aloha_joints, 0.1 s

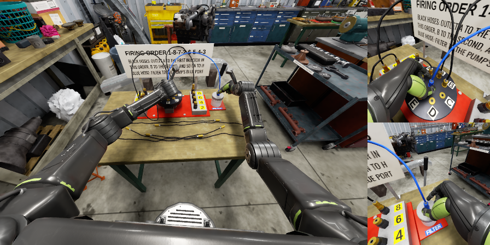R joints 52 6 -7 57 13 -52 49, 759 -186 120, 40 53 -75, 83 -56 5, 13, tips 15 27 125, 15 66 126, 7 43 69, -10 41 62, -21 39 57. L joints 66 15 -66 66 11 -78 127, 723 138 124, 60 -24 -77, -41 -91 -4, 13, tips 15 -27 124, 15 -66 126, 7 -43 72, -10 -41 63, -22 -39 56. Torso joints 455. Base. Head 3 49. Camera 103 4 571, 65 4 -76, 6 -100 0
[1.155, 0.265, -1.149, 1.146, 0.184, -1.357, 2.212, 0.14, 0.015, -0.027, 0.124, 0.015, -0.066, 0.126, 0.007, -0.043, 0.072, -0.010, -0.041, 0.063, -0.022, -0.039, 0.056, 0.900, 0.103, -0.116, 0.991, 0.231, -0.913, 0.861, 0.13, 0.015, 0.027, 0.125, 0.015, 0.066, 0.126, 0.007, 0.043, 0.069, -0.010, 0.041, 0.062, -0.021, 0.039, 0.057, 0.455, 0.000, 0.000, 0.000, 0.056, 0.861]

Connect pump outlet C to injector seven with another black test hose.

[1.152, 0.296, -1.143, 1.212, 0.191, -1.395, 2.210, 0.14, 0.015, -0.027, 0.124, 0.015, -0.067, 0.125, 0.006, -0.043, 0.074, -0.010, -0.040, 0.066, -0.021, -0.040, 0.058, 0.890, 0.152, -0.166, 1.045, 0.278, -0.943, 0.895, 0.15, 0.015, 0.026, 0.125, 0.015, 0.067, 0.125, 0.007, 0.043, 0.071, -0.010, 0.040, 0.066, -0.021, 0.039, 0.059, 0.455, 0.000, 0.000, 0.000, 0.053, 0.861]
